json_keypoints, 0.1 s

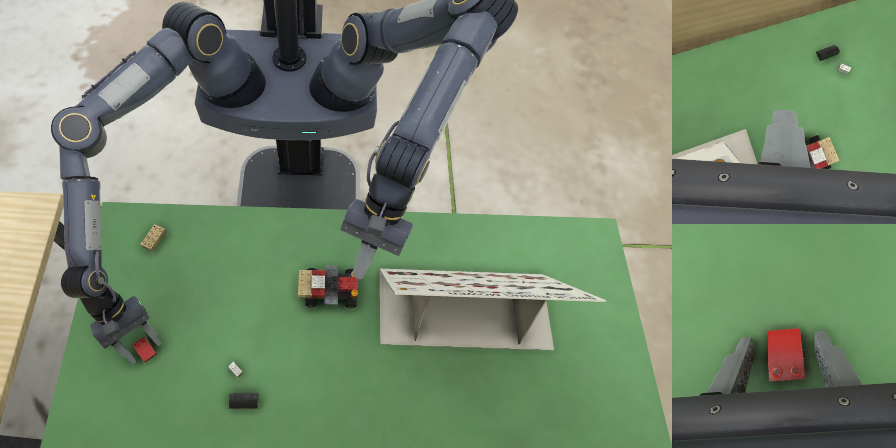R 708 -305 23, 44 37 -82, 64 -77 0, 56. L 623 174 353, 53 -25 -81, -42 -91 0, 0. Base. Camera 949 111 1214, -44 2 -90, -2 100 3
{"right": {"points": [655.0, -348.6, 121.8, 683.4, -275.6, 23.3, 731.8, -333.7, 23.3]}, "left": {"points": [559.6, 204.0, 450.0, 619.2, 165.3, 352.8, 627.6, 183.5, 352.7]}, "base": [0.0, 0.0, 0.000]}

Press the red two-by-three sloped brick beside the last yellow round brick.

{"right": {"points": [654.2, -349.7, 117.6, 682.9, -276.3, 19.4, 731.1, -334.6, 19.1]}, "left": {"points": [559.7, 204.0, 449.9, 619.3, 165.2, 352.7, 627.7, 183.4, 352.7]}, "base": [0.0, 0.1, 0.000]}
